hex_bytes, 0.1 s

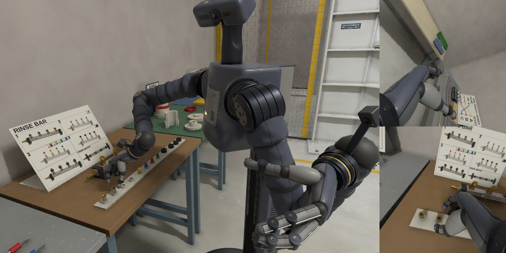R -317 514 829, -23 91 -35, -84 0 54, 27, tips 15 17 125, 15 76 126, 7 44 74, -10 40 66, -21 39 60. L 92 213 303, -100 -5 5, 7 -33 94, 96, tips 15 12 123, 21 -106 124, 4 -106 125, -13 -107 122, -28 -104 102. Base. Camera 575, -1 33 94, 100 3 0

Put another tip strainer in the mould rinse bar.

7E17FC84A800800800C7980284B8007FE7AE801800800800800800800800800800800800800800800800000800800800800800800800800800800800800800800800800800800
